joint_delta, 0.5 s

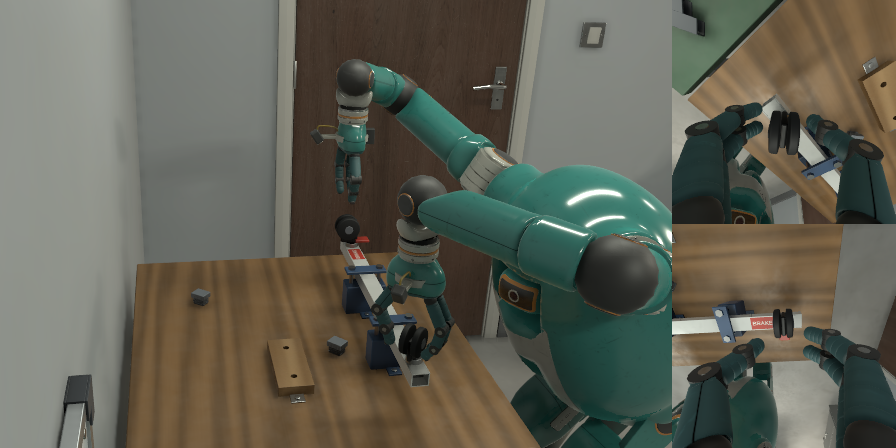R joints 143 102 -82 121 121 -104 151, 379 -306 207, 0 1 -100, -12 -99 -1, 43, tips 0 -31 145, 12 30 147, -12 29 146. L joints 138 75 -88 117 -66 88 24, 436 163 133, -1 0 -100, 69 -72 0, 49, tips 0 34 146, 12 -32 147, -12 -32 147. Torso joints 354. Base. Camera 895 1099 753, -31 -87 -38, -95 31 5

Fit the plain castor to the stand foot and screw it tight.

R499501499501499502499500t500501500i500500500m500500500 L499492505521500491524487t500493499i500507500m500507500 T501 B500500500
